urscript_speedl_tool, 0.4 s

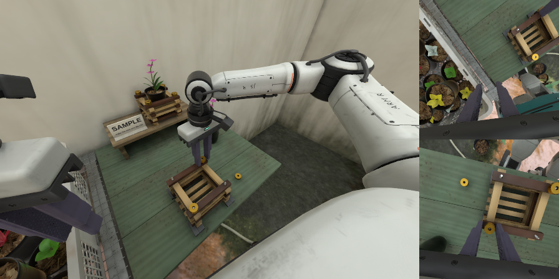R -26 392 320, 0 100 0, -73 0 -69, 32. L -211 256 67, 0 100 0, 97 0 22, 35. Base. Camera 1304, 0 68 73, 100 0 0

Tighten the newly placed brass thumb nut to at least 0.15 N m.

speedl(in_tool([0.000, -0.001, 0.001, -0.01, 0.00, -1.00]), a=5) # right
rq_move(254) # right
speedl(in_tool([0.000, 0.000, 0.000, 0.00, 0.00, 0.00]), a=5) # left
rq_move(186) # left
set_base([0.000, 0.000, 0.000])
